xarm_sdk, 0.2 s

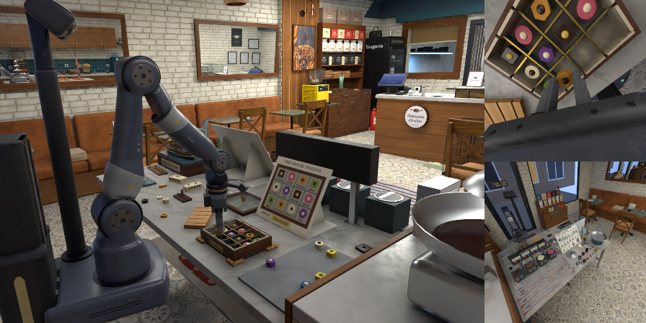R 367 49 69, 0 0 -100, -31 -95 0, 25. Base. Camera 19 -913 561, 40 88 -26, 91 -42 -3
arm.set_servo_cartesian([366.9, 48.7, 69.0, -179.9, -0.2, -17.8])
arm.set_gripper_position(194)
base.move(0.0, 0.0, 0.0)

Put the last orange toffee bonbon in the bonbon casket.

arm.set_servo_cartesian([367.4, 47.6, 67.9, -179.8, -0.2, -17.9])
arm.set_gripper_position(185)
base.move(0.1, -0.2, 0.0)
